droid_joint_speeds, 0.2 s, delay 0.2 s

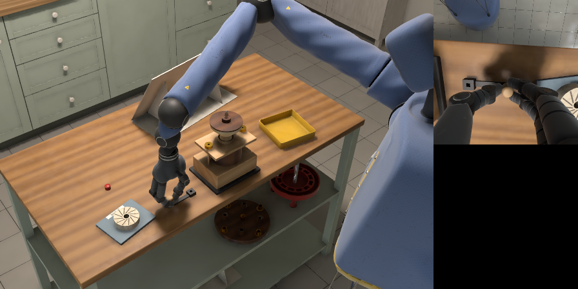R joints 110 5 -120 99 -59 15 115, 718 116 887, 1 0 -100, 38 92 0, 9, tips 0 -17 176, 15 12 177, -15 17 177. Torso joints 661. Camera 24 1093 2122, 36 -67 -64, -87 -49 1

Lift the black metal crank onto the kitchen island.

[0.00, 0.00, 0.00, 0.00, 0.00, 0.01, 0.00, 0.94, 0.000, -0.052, 0.020, 0.000, 0.035, 0.010, 0.000, 0.040, 0.015, 0.000]
